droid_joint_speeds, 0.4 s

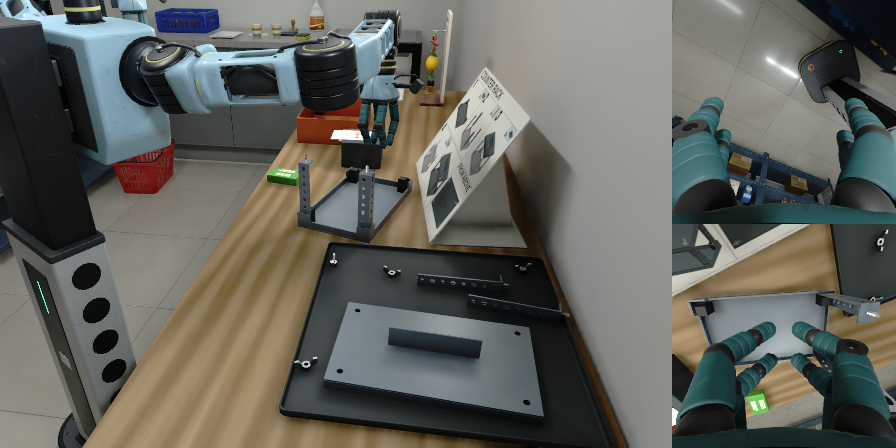R joints 113 76 -106 101 -86 103 13, 423 -416 1041, -11 -9 -99, -97 -19 13, 14, tips 19 -15 131, 19 15 131, -19 15 131, -19 -15 131. L joints 153 74 -116 128 -55 107 -64, 311 270 1173, 0 0 -100, -48 -88 0, 112, tips 19 66 131, 19 -66 131, -19 -66 131, -19 66 131. Torso joints 716. Base. Camera -425 -990 1404, 68 55 -49, 63 -77 0

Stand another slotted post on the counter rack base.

[-0.14, 0.46, 0.07, -0.24, -0.24, -0.16, 1.24, 0.87, 0.000, 0.000, 0.000, 0.000, 0.000, 0.000, 0.000, 0.000, 0.000, 0.000, 0.000, 0.000, 0.00, 0.00, 0.00, 0.00, 0.00, 0.00, 0.00, 0.00, 0.000, 0.000, 0.000, 0.000, 0.000, 0.000, 0.000, 0.000, 0.000, 0.000, 0.000, 0.000, 0.000, 0.000, 0.000, 0.000]
